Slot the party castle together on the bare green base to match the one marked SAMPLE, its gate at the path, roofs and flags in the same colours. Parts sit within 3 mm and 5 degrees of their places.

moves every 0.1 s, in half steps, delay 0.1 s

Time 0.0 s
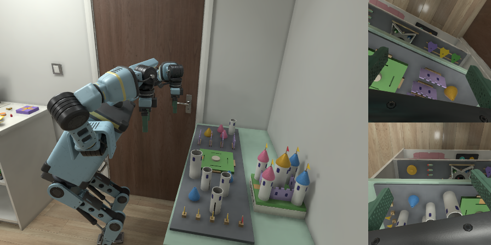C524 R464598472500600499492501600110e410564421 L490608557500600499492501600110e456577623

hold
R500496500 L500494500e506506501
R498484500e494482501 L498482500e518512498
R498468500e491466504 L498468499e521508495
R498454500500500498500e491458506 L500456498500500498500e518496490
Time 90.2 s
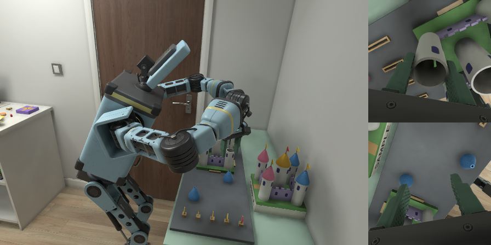C524 R550614448500600499415499447058e500581394 L571633534501600500425500434042e523578596

L500512500
L500512500
L500510500
L500508500
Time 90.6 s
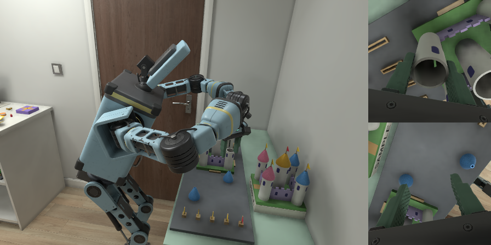C524 R550614448500600499415499447058e500581394 L571635534501600499425500434042e523579596

L500510500
L500510500
L500510500
L500510500
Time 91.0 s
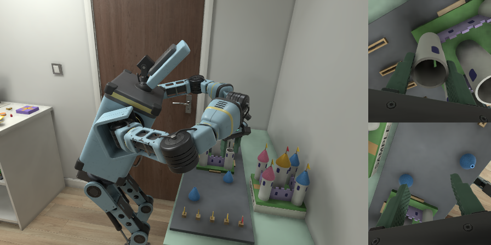C524 R550614448500600499415499447058e500581394 L571637534501600500425500434042e523580596

L500510500
L500510500
L500510500
L500510500
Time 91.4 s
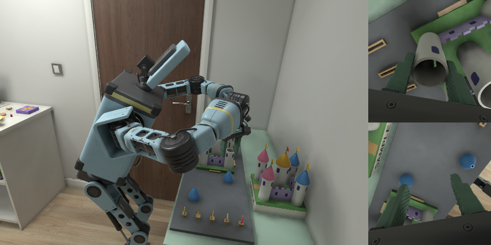C524 R550614448500600499415499447058e500581394 L571639534501600500425500434042e524581596

L500510500
L500510500
L500510500
L500510500
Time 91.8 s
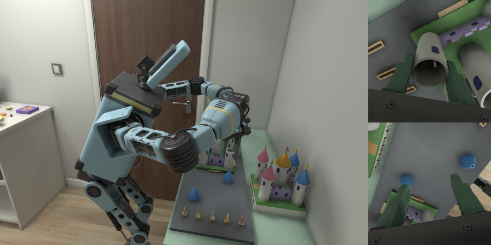C524 R550614448500600499415499447058e500581394 L571642534501600500425500434042e524582596

L500510500
L500510500
L500512500
L500512500
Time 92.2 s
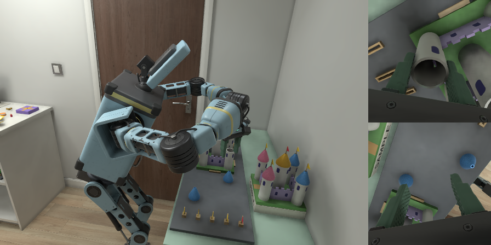C524 R550614448500600499415499447058e500581394 L571644534501600500425500434042e524584596

L500510500
L500506500
L500504500
hold
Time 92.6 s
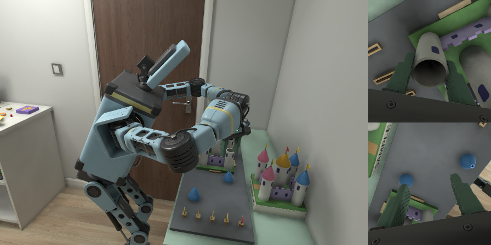C524 R550614448500600499415499447058e500581394 L571646534501600499425500434042e524584596

hold
R506510512500502500500 L500502500500500500516
R511522528500506500503 L500498500
R518534547500508500500 L500482500
R522544561500510500500 L500460504
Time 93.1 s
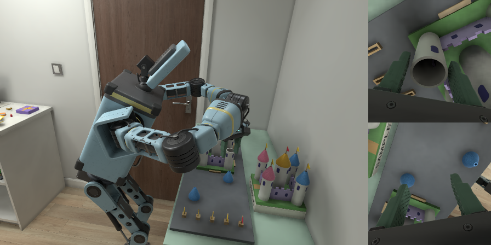C524 R551616451500600499414499449059e502581396 L571646534501600500425500434058e524584596

R526552571500512500500 L501442522500498500500
R527556577500514500503 L503432542500494502500
R527558575500514498500e542516551 L504438570500492502500e480466549
R526560567502512498500e534516547 L505454592500492500500e472476563
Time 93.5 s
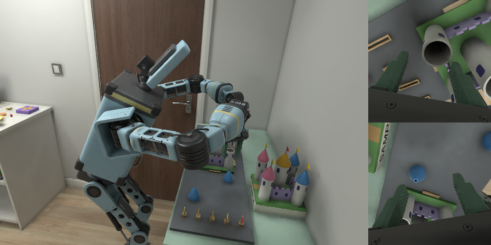C524 R557629468500600499409499458064e514585408 L571632541501600499427500432058e521577603

R520562553502510498500e527522537 L504458604500490500500e470482569
R513560536500506498500e519524527 L503458602500490502500e470484563
R507556518500504500500 L503460600500490502500e470488557
R504544508 L505462596500490500500e470490551
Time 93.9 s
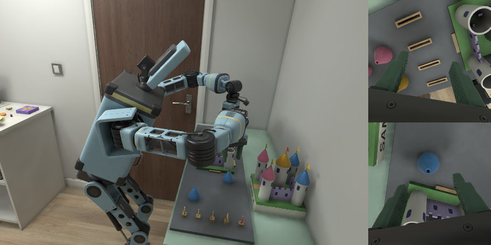C524 R561642479501600499407500463064e519590415 L572623564500600499432499427058e514574617

R500534502 L503466590502490500500e473492543
R500522502 L503466580502492502500e475492533
R500510500 L504470568500494500500
L502482554500494500500
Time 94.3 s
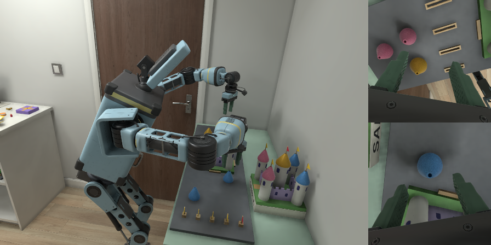C524 R561649479500600499407500464064e519593415 L573615583500600499437499422058e508572626

L501484538
L501488526502498500500
R500500500
hold
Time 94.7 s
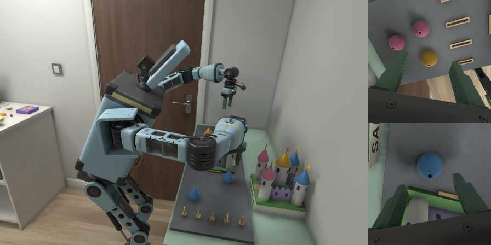C524 R561649479500600499407500464064e519593415 L573612590500600500439500421058e507572628

hold
R500520500 L500500500
R500540500
R500554500498498500500
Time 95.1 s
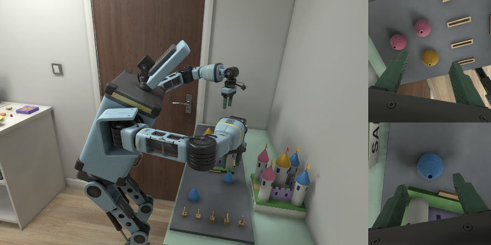C524 R561651479500600499407500464064e519594415 L573612590500600500439500421058e507572628

R502560500498498500496 L500500500
R500560500
R500554500e502520504
R500540500500500500496
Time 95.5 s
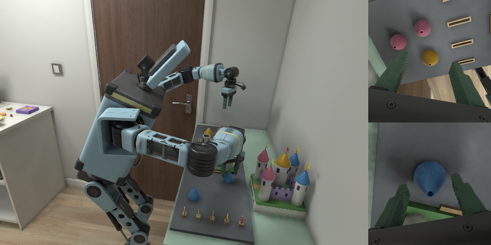C524 R561665479500600498407499463060e520601416 L573612590500600500439500421058e507572628

R500526500
R500514500500500500496
hold
R500500500500500498496
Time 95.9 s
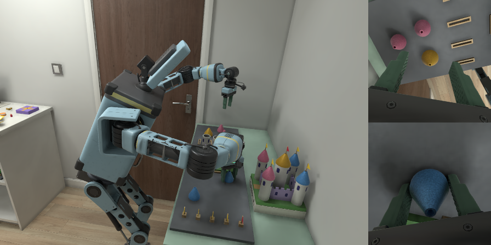C524 R561670479500600498407499463052e520603416 L573612590500600500439500421058e507572628

hold
R500500500500500500496
hold
R500496500
R500480500502502502500
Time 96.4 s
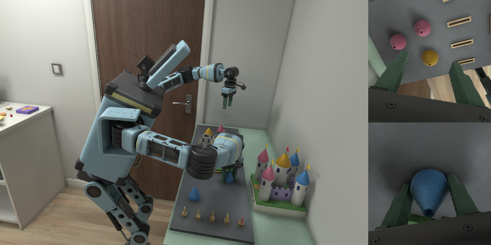C524 R561670479500600498407500463048e520603416 L573612590500600500439500421058e507572628

R500458500502502502506
R500430500
R500408504
R502396514e506446514
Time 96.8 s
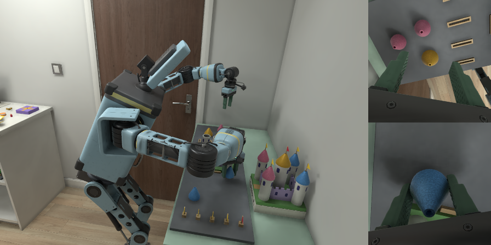C524 R561658479500600499407500464048e519597415 L573612590500600500439500421058e507572628

R503396530e509444526
R508406552e516452547
R512420570e524458569
R515434589e525466585
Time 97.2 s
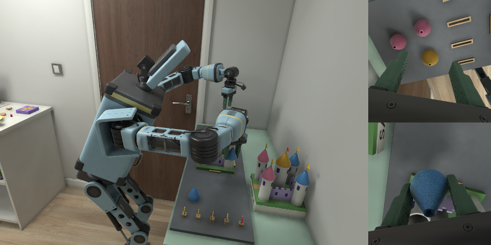C524 R563636488500600499407499464048e523586425 L573612590500600500439500421058e507572628

R517450599e523474595
R516462603e518478603
R516468603e510482604
R516472605e504484612
